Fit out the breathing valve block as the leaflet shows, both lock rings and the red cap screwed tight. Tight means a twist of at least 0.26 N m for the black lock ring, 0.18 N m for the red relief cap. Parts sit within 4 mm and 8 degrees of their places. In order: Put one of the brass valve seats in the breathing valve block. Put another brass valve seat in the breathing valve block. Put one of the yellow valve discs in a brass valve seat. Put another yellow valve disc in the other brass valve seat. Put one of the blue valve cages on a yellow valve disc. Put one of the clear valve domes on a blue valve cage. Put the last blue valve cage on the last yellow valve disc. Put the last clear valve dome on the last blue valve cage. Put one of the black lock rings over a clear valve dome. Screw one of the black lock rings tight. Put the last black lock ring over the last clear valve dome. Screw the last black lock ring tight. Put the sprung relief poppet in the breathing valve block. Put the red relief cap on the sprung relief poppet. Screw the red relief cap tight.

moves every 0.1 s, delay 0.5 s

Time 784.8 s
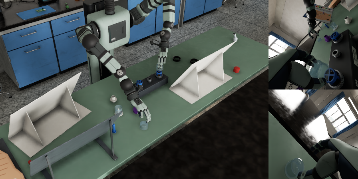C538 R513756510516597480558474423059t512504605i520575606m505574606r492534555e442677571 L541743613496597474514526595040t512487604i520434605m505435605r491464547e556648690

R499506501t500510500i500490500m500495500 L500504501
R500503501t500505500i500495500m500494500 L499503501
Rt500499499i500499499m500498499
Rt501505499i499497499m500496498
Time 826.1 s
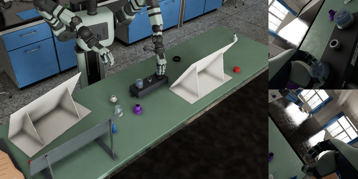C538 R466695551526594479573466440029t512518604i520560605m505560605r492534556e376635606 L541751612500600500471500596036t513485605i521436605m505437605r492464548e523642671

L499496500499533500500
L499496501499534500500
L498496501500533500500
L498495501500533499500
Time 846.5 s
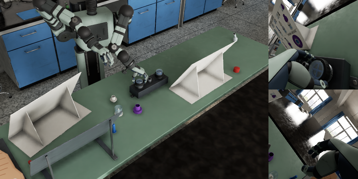C538 R466695551526594479572466440029t512518604i520560605m505560605r492534556e376635607 L508752585500600500400500493052t512493605i520429605m505429606r492464547e488659632

L501500502
hold
Lt502482498i498509499m500507499
L501500502500505501500t502475496i498512498m500510498
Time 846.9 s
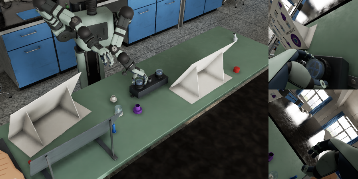C538 R466695551526594479572466440029t512518604i520560605m505560605r492534556e376635607 L508755585500600500400500493052t513493605i521429605m505430605r492464547e488661631

L501500502500514500500t502474496i498513499
L501500501500529500500t501473496i499514499m500511498
L501500501500543500500
L500500501499549500500
L500499501499550500500
L499499501500550500500
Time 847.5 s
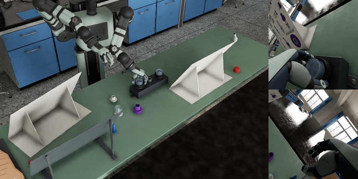C538 R466695550526594479572466440029t512518604i520560605m505560605r492534556e376635607 L508755585500600500400500496051t514493605i520429605m505430605r492464547e488661632

L499499501500550500500
L499499502499550500500
L499499502499550500500
L499499502500550499500t500476495i499516498m500513497e539515520
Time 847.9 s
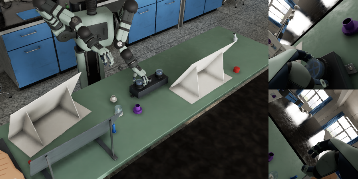C538 R466695551526594479573466440029t512518604i520560605m505560605r492534556e376635607 L509755586500600500414500552051t514493605i520429605m505430605r492464547e496652639

L499499502500550499500
L499499503500550500500
L499499503500551500500t501478496i499516498
L500499503500551500500t501480497i499515499m501513498
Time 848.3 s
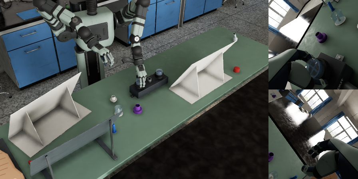C538 R466696550526594479573466440029t512518604i520560605m505560605r492534556e376635607 L509755585500600500473500596051t514492605i520428605m505429606r492464547e514650650

L500499503500550500500t502481498i499513499m501512498
L500499504501550499500t502482498i499512499
L500499504501551499500t502483498i499513499m500511498
L500500504501551499500t503483498
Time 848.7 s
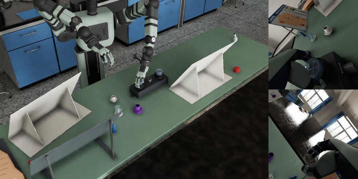C538 R466695550526594479572466440029t512518604i520560605m505560605r492534556e376635607 L509755585500600500547500588051t512491604i520428605m505429606r492464547e527656656

L501500505501550499500t504481498m500512498
L501500505501550499500t505479498i499514499
L502500505501547499500t505478497m501513498
L502500505501529499500t506476496i499514498
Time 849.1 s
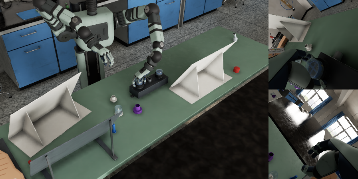C538 R466696550526594479572466440029t512518604i520560605m505560605r492534556e376635607 L508755585500600499595500531051t511492604i520428605m505428606r492464547e526665647

L502500505501510499500t506474495
L503500505
Lt506474496
L500499503500500500500t506475497i499512499m500511498
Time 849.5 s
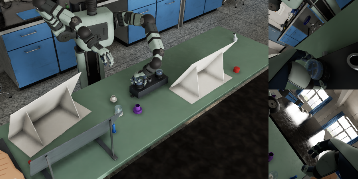C538 R466696550526594479572466440029t512518604i520560605m505560605r492534556e376635607 L508755585499600499586500449051t510493605i519429605m504429606r492464547e517680634

hold
hold
hold
L500499502500500500500
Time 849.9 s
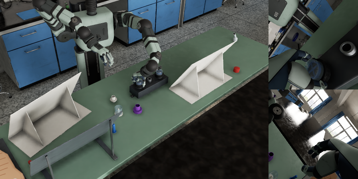C538 R466695550526594479572466440029t512518604i520560605m505560605r492534556e376635607 L508755585499600499576500435051t510493604i519430605m505430606r492464547e516682633

hold
hold
hold
L500499502500500500500
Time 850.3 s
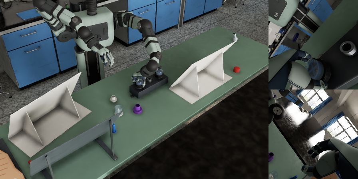C538 R466695551526594479573466440029t512518604i520560605m505560605r492534556e376635607 L508755585498600499575500434051t511494605i519430605m505431606r492464547e516682633

hold
hold
hold
hold
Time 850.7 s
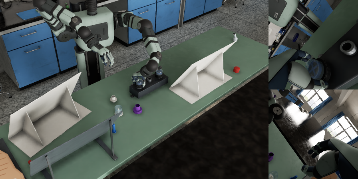C538 R466695551526594479573466440029t512518604i520560605m505560605r492534556e376635607 L507755585498600498575501434051t513494605i519430605m505431606r492464547e516682633

L502500504501498498500t502486499i500507500m500506499
L503500505502496497500t500499500i500501500m500501500
L503499503502497498500t501501500i500499500m500499500
L502499502501497499500
L502499501500488500500t502500500i500499500
L501499501500476500500t501501500i500499500m501500500
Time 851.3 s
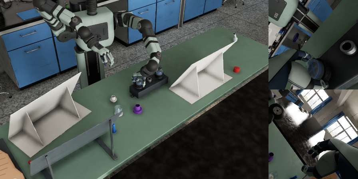C538 R466695551526594479572466440029t512518604i520560605m505560605r492534556e376635607 L507755584498600498575501434051t513494605i519430605m505431606r492464547e516682633

L500499501500462500500t501504500i500496500m500497500
L500498500500451501500t500504500i500495500m500494499r500501504
L500498500500447501500t500502500
L500499501500447501500i500499500m501498500r500500505
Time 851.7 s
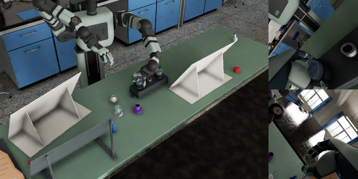C538 R466695551526594479572466440029t512518604i520560605m505560605r492534556e376635607 L508755585500600500578500437055t512496604i519428605m504429606r492464547e516681633

L500499501500448500500r500501505
L499498501500448500500e508477525
L499498501500448500500m500501500
L499499500499448500500r500500501
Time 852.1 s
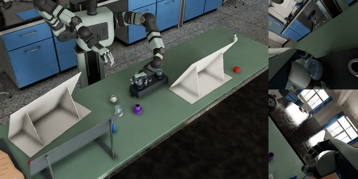C538 R466695551526594479573466440029t512518604i520560605m505560605r492534556e376635607 L508755585500600500599500487062t513498605i519424605m505425606r492465548e522673640

L499499500499447500500
L499499500500448500500
L499499500500450500500
L499499500499451501500
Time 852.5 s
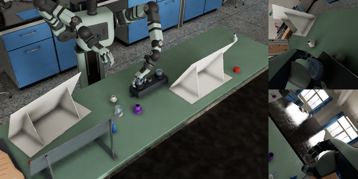C538 R466695551526594479573466440029t512518604i520560605m505560605r492534556e376635607 L508755585500600501578500563064t513499605i519423605m506422606r492466554e526660651

L499499500499451501500
L499500500500450500500
L499501500501449500500
L499501500501448500500
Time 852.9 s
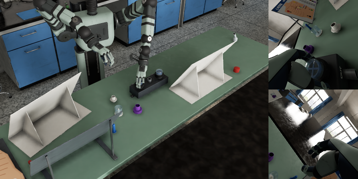C538 R466695551526594478573466440029t512518604i520560605m505560605r492534556e376635607 L508755585500600501508499600064t513499605i519423605m505423606r492466555e521652654

L499500500500446500500
L499501501500447501500t500499500i501501500
L498501502500462501500t500496500i501505500m500504500
L499500502501482500500t500495500i500505500m500505500
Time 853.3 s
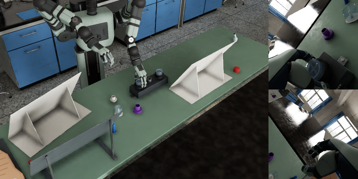C538 R466695551526594478573466440029t512518604i520560605m505560605r492534556e376635607 L509755585499600500437500578064t513499605i519423605m505423606r492466555e503649644

L500500502501494500500t500495500i500505500m500505500
Lt499495500i500505500m500505500
L500500501500505500500t500498500i500501500m500501500
L500500501500511500500t500489500i499506500m500505499r500500499
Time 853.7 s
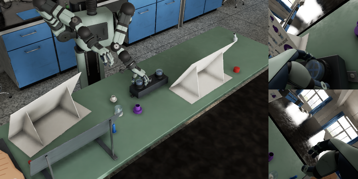C538 R466695550526594479572466440029t512518604i520560605m505560605r492534556e376635607 L508755585500600499400500502063t513498605i520424605m505423606r492466555e487660632

L500499500499526500500t501479498i499510500m500509498r500500497
L500499500499543500500t501475496i499513499m500511497
L500499501499552500500m500511498r500500498
L500499501500554500500t502475496i499515499m500513498r500500498e537482524
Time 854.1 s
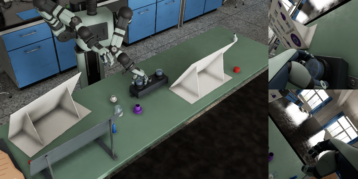C538 R466695551526594479572466440029t512518604i520560605m505560605r492534556e376635607 L508755585500600500400500492054t513495604i520428605m505428606r492466555e487661631

L500498500500553500500r500500498
L500498500499550499500r500500498
L500498501499549499500
L500498501499549500500t502477496i499513498m500511497r500500498
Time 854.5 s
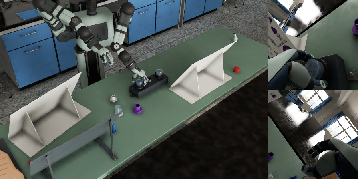C538 R466695551526594479572466440029t512518604i520560605m505560605r492534556e376635607 L508755585500600500405500531051t512492605i520429605m505429605r492466553e491655636

L500498501500550500500t501478497
L499498501500553499500m500511498r500499498
L499498501499555499500t500479497i499513499m500510498
L499498501499555500500t500480497i499512499
